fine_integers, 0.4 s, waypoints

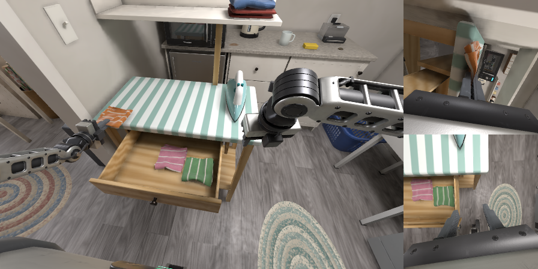R 407 -102 1018, 30 0 -95, 18 -98 5, 54. L 539 510 878, 97 1 -24, 24 0 97, 3. Base. Head 9 49. Camera 117 12 1355, 65 10 -75, 15 -99 0
40749,-10212,101758,30664,2927,4767,5434,53930,51047,87784,13840,13909,10937,290,0,0,0,1506,8499

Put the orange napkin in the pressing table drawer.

40747,-10217,101760,30665,2927,4769,5434,53320,49742,96859,15082,15161,9967,408,-3,-1,0,1506,8496
